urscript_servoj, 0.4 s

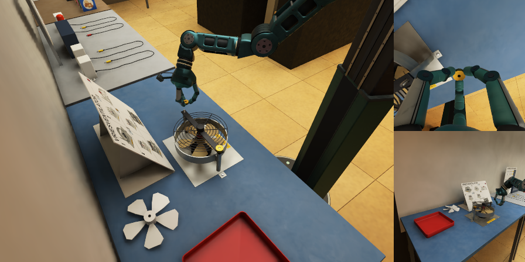R joints 14 32 62 39 -83 105, 577 -55 99, 0 0 -100, -50 -86 0, 20, tips 0 -18 152, 16 9 152, -16 9 152. Torso joints 841. Base. Camera 546 717 717, -1 -69 -72, -100 5 -4
servoj([0.2481, 0.5641, 1.0779, 0.6747, -1.4482, 1.8344])
rq_move(220)
set_thumb([0.000, -0.018, 0.152])
set_index([0.016, 0.009, 0.152])
set_middle([-0.016, 0.009, 0.152])
set_torso([0.841])
set_base([0.000, 0.000, 0.0000])

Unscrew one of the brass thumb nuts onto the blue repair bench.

servoj([0.2722, 0.5335, 0.9599, 0.6509, -1.1887, 1.9265])
rq_move(247)
set_thumb([0.000, -0.007, 0.147])
set_index([0.003, 0.000, 0.145])
set_middle([-0.003, 0.001, 0.145])
set_base([0.000, 0.000, -0.0001])
